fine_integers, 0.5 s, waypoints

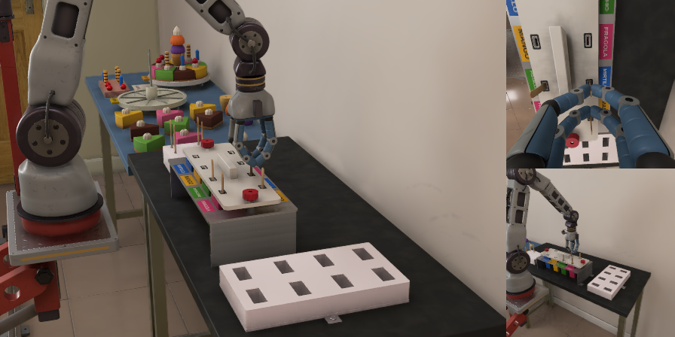R 679 -72 164, 3 1 -100, 100 0 3, 0, tips 18 -5 146, 18 6 147, -18 4 145, -18 -6 145. Camera 223 -1509 698, 28 89 -35, 95 -31 -1
67866,-7246,16365,22163,22087,415,0,1837,-499,14626,1842,633,14685,-1842,404,14530,-1842,-555,14512

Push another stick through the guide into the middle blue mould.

67843,-7204,15515,22147,22063,361,62,1823,-611,14632,1842,640,14691,-1842,466,14588,-1842,-621,14574
